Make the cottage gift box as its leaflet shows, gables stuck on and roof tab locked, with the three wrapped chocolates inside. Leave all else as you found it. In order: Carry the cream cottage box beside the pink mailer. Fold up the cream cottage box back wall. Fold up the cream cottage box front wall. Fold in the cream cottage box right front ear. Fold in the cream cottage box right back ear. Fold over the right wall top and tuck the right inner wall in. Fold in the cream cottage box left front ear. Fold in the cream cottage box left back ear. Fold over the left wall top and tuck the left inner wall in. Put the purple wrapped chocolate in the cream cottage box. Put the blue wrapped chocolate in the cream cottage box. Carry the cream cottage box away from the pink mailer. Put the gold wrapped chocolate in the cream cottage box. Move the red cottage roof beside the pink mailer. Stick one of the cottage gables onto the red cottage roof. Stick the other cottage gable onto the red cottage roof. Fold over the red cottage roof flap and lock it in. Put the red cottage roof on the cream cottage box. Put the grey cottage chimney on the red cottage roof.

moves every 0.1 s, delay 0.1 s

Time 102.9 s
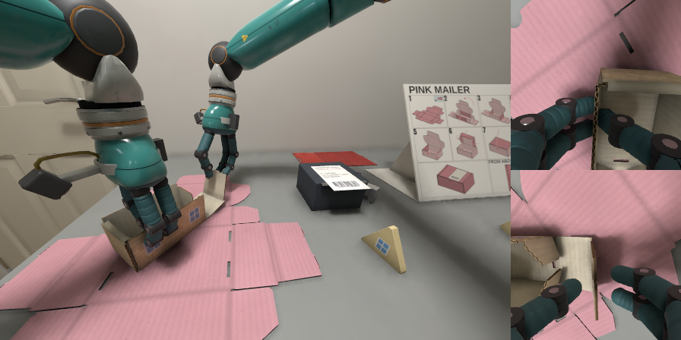C526 R479547347487597478551526582025t500479645i512521646m488521646e552458342 L464550304500600500416500554000t500508644i512494645m488494645e421480244 E455525

hold
Rt500499500
hold
Rt500505500i500496500m500496500
R500501501i500495500m500495500
Rt500505500i500495500m500495500
Rt500506500i500495500m500495500
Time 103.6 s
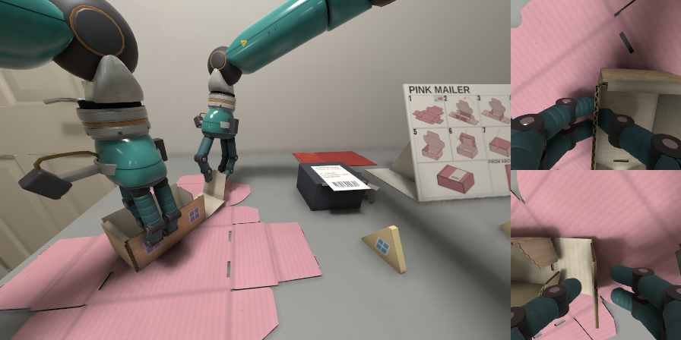C526 R479548347487597478551526582024t500479646i512520647m488520647e551459342 L464550304500600500416500554000t500508644i512494645m488494645e421480244 E455525

Rt500506500i500495500m500495500
Rt500505500i500495500m500495500
Rt500506500i500495500m500495500
Rt500505500i500495500m500495500
Rt500505500i500495500m500495500
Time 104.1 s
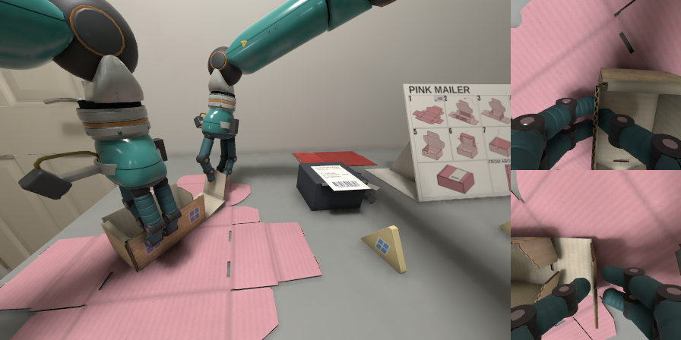C526 R479548347487597478551526582009t500487646i512513647m488513647e551459342 L464550304500600500416500554000t500508644i512494645m488494645e421480244 E455525

Rt500506500i500495500m500495500
Ri500495500m500495500
Rt500504498i500497499m500497499
Rt500512493i500490495m500491495
Rt500519488i500485492m500485492
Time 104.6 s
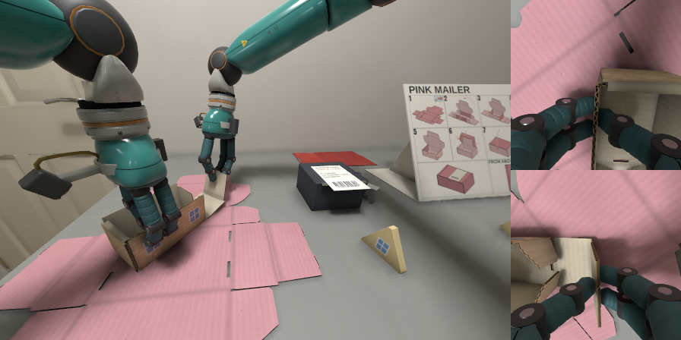C526 R479548347487597478551526582000t500492647i512509648m488509647e551459342 L464550304500600500416500554000t500508644i512494645m488494645e421480244 E455525

Rt500522487i500483491m500484491
Rt500521488m500484492
R499499500501500499500
R498494498503500498500
R497491496504500497500
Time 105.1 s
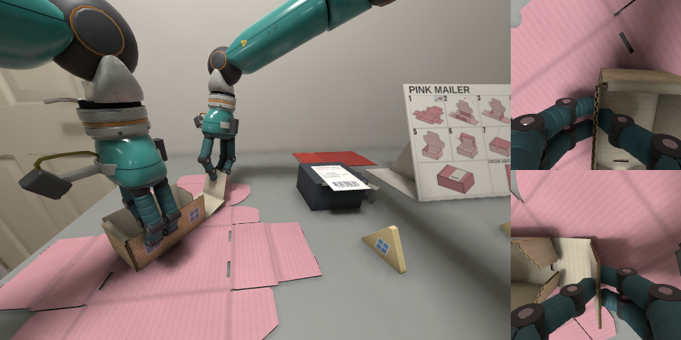C526 R479548347487597479551525582000t500493645i512508646m488507646e551459342 L464550304500600500416500554000t500508644i512494645m488494645e421480244 E455525

R496490495505500497500
R496491494505500497500
R496491493505500497500
R495491493505500496500 L499507501500500500500
R494490493505500496500
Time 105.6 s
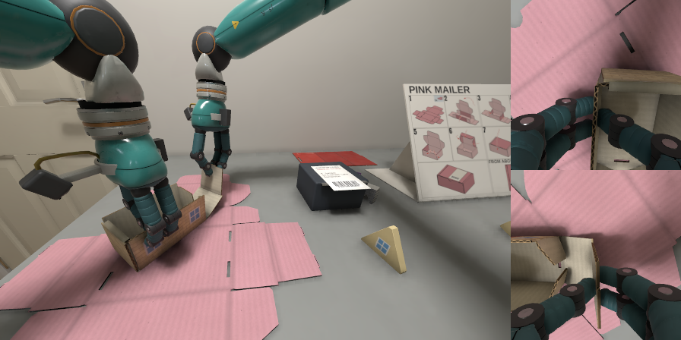C526 R477543344492599488553515584000t500493645i512508646m488507646e548454341 L464550304500600500416500554000t500508644i512494645m488494645e421480244 E455525

R495491493505499497500
R495492492505499497500
R495493492504500498500
R494493491 L498507501
R494494491500500499500e492493497
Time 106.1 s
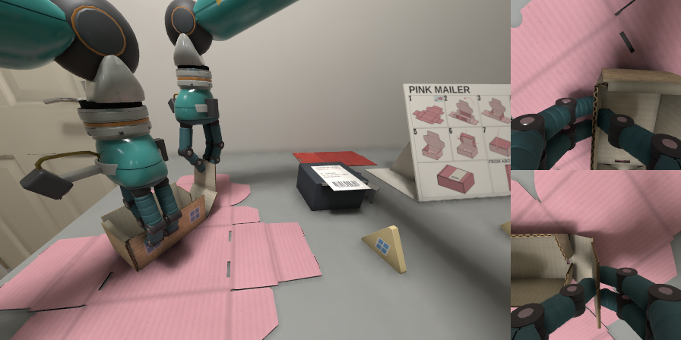C526 R474538339498600497552504585000t500493645i512508646m488507646e543450340 L464550304500600500416500554000t500508644i512494645m488494645e421480244 E455525

R493495490
R493496490
R494496490
R494497490
R493498490
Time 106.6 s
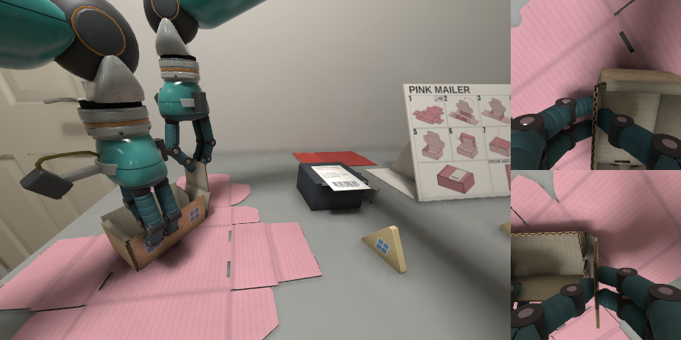C526 R471536334499600497553503585000t500493645i512508646m488507646e540447339 L464550305500600500416500554000t500508644i512494645m488494645e421480244 E455525

R493499490499500500500
R493500489
hold
R502500505
R507501514
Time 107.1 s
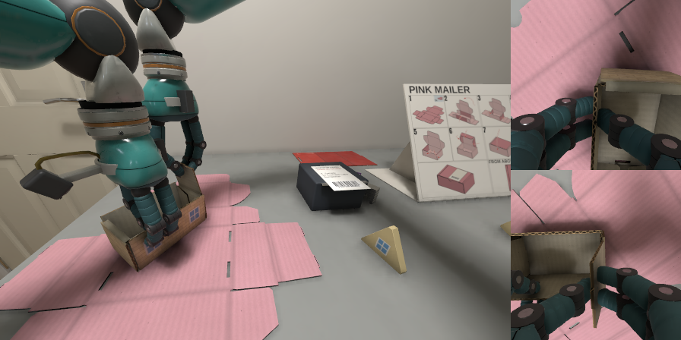C526 R468536329499600497553503585000t500493645i512507646m488507646e536447338 L464550305500600500416500554000t500508644i512494645m488494645e421480244 E455525

R510504518
R509505516
R506504510
hold
hold
